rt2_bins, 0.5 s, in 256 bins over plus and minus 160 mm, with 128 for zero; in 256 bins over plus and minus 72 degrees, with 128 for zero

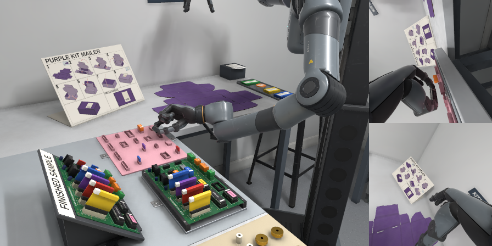R 508 -196 1239, 0 0 -100, 100 0 0, 96, tips 17 -13 122, 29 106 123, 6 107 125, -18 107 121. L 516 317 892, 69 65 -33, -72 67 -19, 14, tips 16 -25 123, 25 -67 125, 6 -44 65, -13 -41 58. Base. Camera 159 1225 1342, 26 -88 -41, -96 -28 0

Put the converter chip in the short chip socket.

0 128 128 128 128 128 128 0 128 128 128 128 128 128 128 128 128 128 128 128 128 128 134 128 128 128 255 129 127 128 128 128 128 128 128 127 128 128 128 128 128 128
